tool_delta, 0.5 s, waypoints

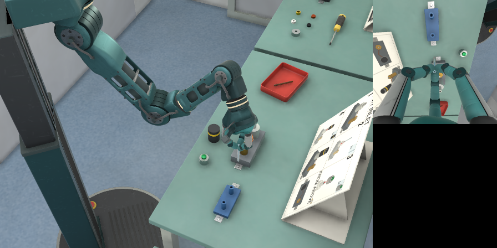R 106 1087 879, 0 100 -1, -51 1 86, 1, tips 0 -9 152, 7 4 152, -8 4 152. Base. Camera 1272, -4 75 67, 100 5 0

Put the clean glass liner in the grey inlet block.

R357611501499500434499t500509495i487492492m512493492 B500500500
